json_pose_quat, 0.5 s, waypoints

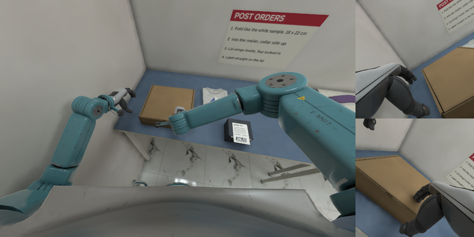R 452 6 95, 9 7 -99, 98 -16 8, 70, tips 15 4 125, 21 90 125, 4 89 125. L 514 239 164, 28 -21 -94, -96 4 -29, 71, tips 15 -4 125, 21 -89 125, 5 -90 126. Base. Camera 117 1 620, 56 1 -83, 1 -100 0
{"right": {"position": [0.452, 0.006, 0.095], "rotation": [0.003, 0.760, 0.647, 0.057], "gripper": 0.070, "thumb": [0.015, 0.004, 0.125], "index": [0.021, 0.090, 0.125], "middle": [0.004, 0.089, 0.125]}, "left": {"position": [0.514, 0.239, 0.164], "rotation": [0.031, -0.671, 0.720, -0.172], "gripper": 0.071, "thumb": [0.015, -0.004, 0.125], "index": [0.021, -0.089, 0.125], "middle": [0.005, -0.090, 0.126]}, "base": [0.000, 0.000, 0.000]}

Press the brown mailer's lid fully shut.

{"right": {"position": [0.451, 0.006, 0.090], "rotation": [0.001, 0.760, 0.647, 0.056], "middle": [0.004, 0.088, 0.126]}, "left": {"thumb": [0.015, -0.003, 0.125], "middle": [0.005, -0.089, 0.125]}}
